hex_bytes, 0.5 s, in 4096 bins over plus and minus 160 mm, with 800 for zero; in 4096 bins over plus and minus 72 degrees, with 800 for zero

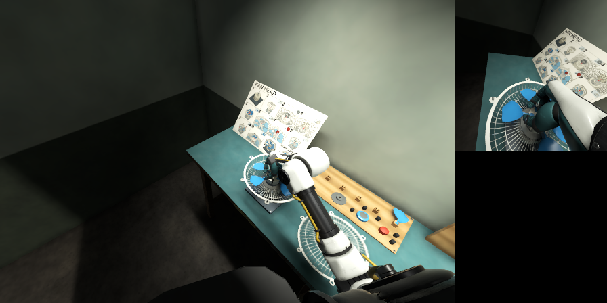R 148 571 431, -29 96 -1, -9 -1 100, 5, tips 15 32 124, 16 62 125, 7 43 73, -9 39 65, -21 38 58. Base. Head -15 46. Camera 708, 0 72 69, 100 0 0

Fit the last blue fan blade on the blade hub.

3F06AC57888D796C16F2C80080080080080080080080080080080D8087FA80C815800800800800800
